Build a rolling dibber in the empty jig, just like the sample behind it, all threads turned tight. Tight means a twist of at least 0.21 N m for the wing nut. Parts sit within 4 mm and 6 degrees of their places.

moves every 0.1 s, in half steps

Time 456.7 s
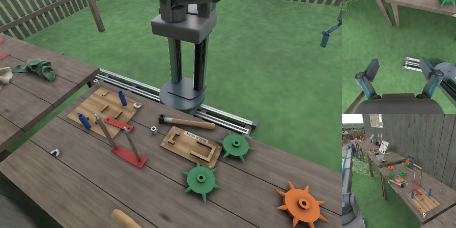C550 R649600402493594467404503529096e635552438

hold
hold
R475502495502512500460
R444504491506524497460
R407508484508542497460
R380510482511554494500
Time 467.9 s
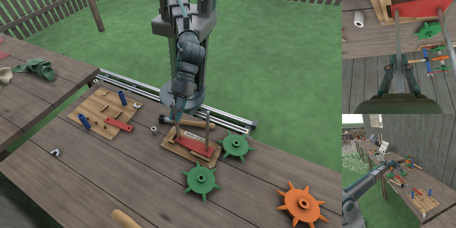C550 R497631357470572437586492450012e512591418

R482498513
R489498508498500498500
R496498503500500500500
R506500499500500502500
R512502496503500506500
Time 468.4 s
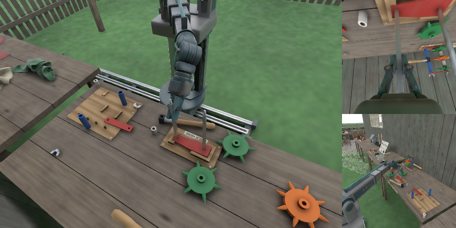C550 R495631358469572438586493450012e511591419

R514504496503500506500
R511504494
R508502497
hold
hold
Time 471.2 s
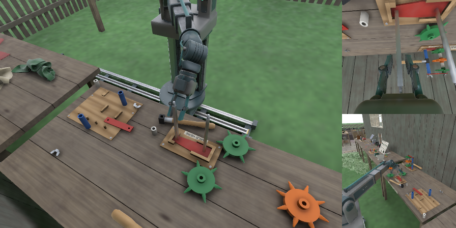C550 R498631359466572439586498449032e515591419

R552414570500502500526
R577432550500508500500
R603460518500516500500
R621496482500522502500
R625520453498526502500
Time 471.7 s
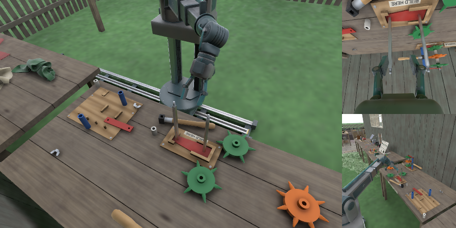C550 R515620366461572442582498443058e529581425

R616540432498526502500
R608552419500528502500
R597560408500526502500
R588564401500526502500
R570568394500524502500
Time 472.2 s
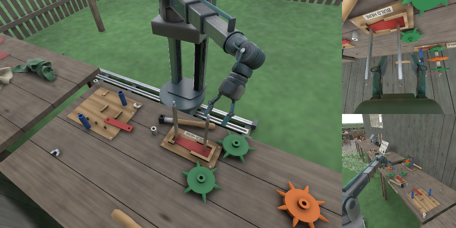C550 R535630350450571450571499429058e553589405

R553570386500520500500
R520574382502516500500
R490574384
R455576393500506502500
R435572404
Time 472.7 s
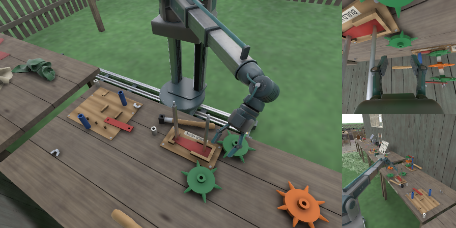C550 R537643330446571455564500423058e560601380

R429562423500502500500
R440550444
R459530465
hold
R491506493
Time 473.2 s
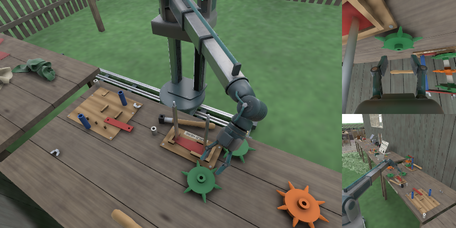C550 R526652319445571455563500423058e551609369

hold
hold
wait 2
R489514491
R477528481
R464546471
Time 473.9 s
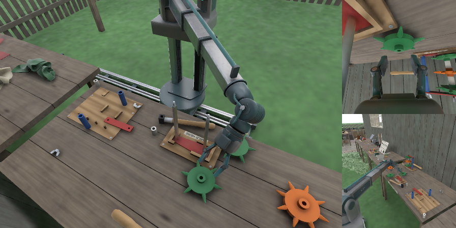C550 R524654317445571455563500423058e550611368

R459554465
R461550469
R469540476
R480526485
hold
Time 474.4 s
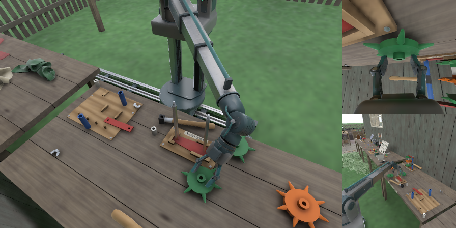C550 R518662312445571455563500423058e544619362

hold
R500502500498500500460
R500500500500500500460
R500500500500500500460
R500500500500500500460
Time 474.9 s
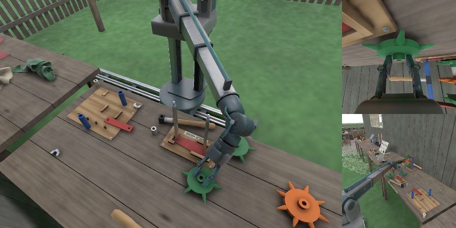C550 R518662312445571455563500423029e544619362

R500500500500500500464
hold
hold
hold
R500476500
R502452500
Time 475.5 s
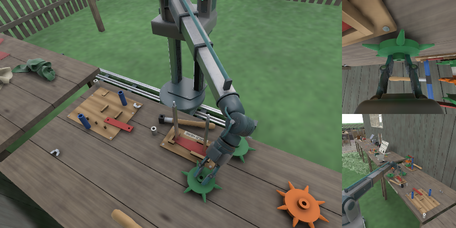C550 R518661312445571455563500423027e544619362

R506422499500496500500
R510404501500490500500
R514392500500484500500
R518384500500480500500
R522378501500478500500
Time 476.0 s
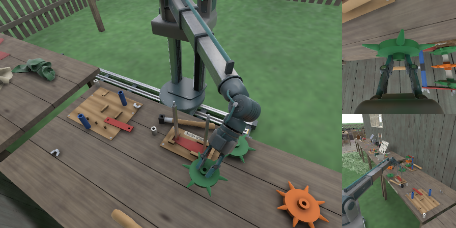C550 R520643312449571451569500428027e544604364

R524372501500474500500
R523366507500468502500
R520362515500462500500
R514360530500454500500
R506362546498446500500
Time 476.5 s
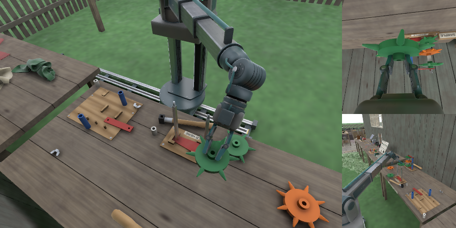C550 R524617315462571441584500446027e542581371

R503370566498438500500
R499382585498432500500
R498398603498428500500
R497416613498428500500
R499450609498436500500
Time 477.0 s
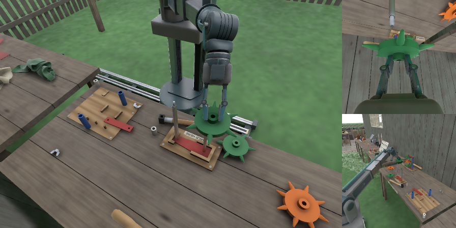C550 R524596332492571430599500488027e527562393

R498484593498448500500
R501512564498464500500
R499528536
R500524516
hold
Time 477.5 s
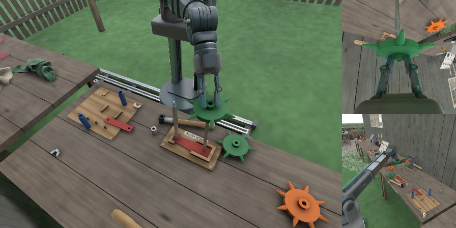C550 R524598342506570429600500508027e518563407

R500506502
hold
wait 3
R498502500
R498508500
R498516500
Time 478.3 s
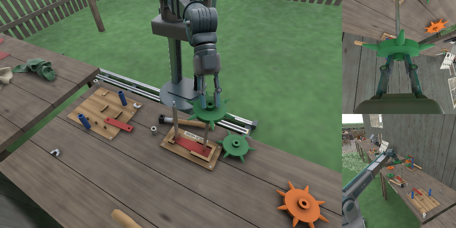C550 R524599342506570429600500508027e518564407

R500526500
R500532500
R500538500
R500548500502500500500
R500560500
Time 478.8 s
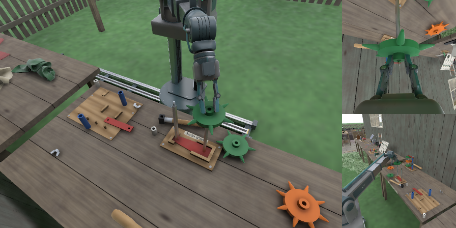C550 R524606342506570429600500508027e518570407

R500582500
R500602500
R500618502
R500624502
R500626502
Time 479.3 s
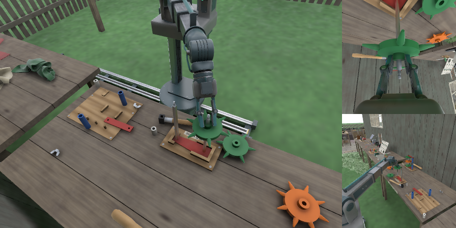C550 R524624342506571430600500508027e518586407

R500626500
R500626500
R500624500
R500612502
R500596502
